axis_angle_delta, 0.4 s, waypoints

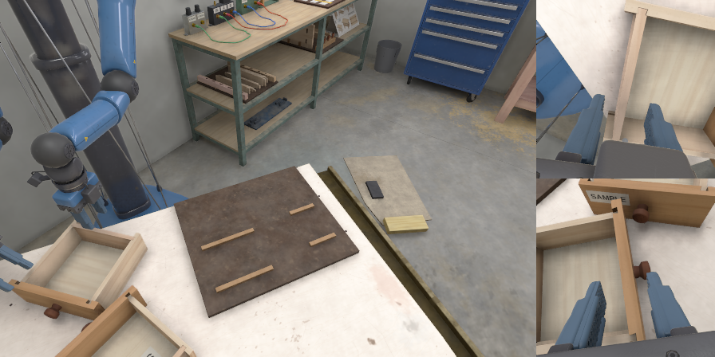R 548 -301 884, 49 42 -76, 64 -77 -1, 44. L 467 -121 873, 0 -1 -100, 63 -77 1, 44. Base. Camera 1145 -55 1511, -57 42 -70, 60 80 0

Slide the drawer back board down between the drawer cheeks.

right position: -0.1 -0.2 0.3; rotation: 0.59 0.73 0.33 0.2
left position: 0.1 0.0 0.4; rotation: 0.67 0.74 0.00 0.1
base: 0.0 0.0 0.0
